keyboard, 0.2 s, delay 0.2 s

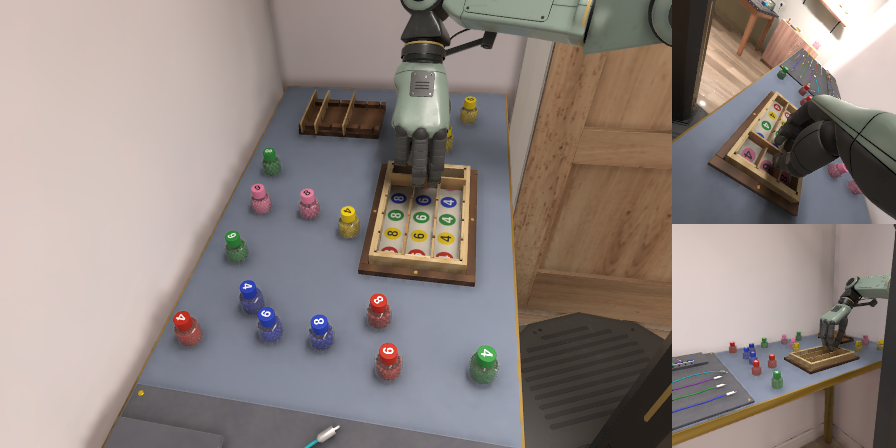R 104 523 629, -3 100 -7, -17 -8 -98, 13, tips 19 40 149, 31 72 150, 8 72 149, -14 49 78. Base. Camera 574, -6 71 70, 100 8 0

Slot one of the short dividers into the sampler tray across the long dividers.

> d2 f1 w8 x1
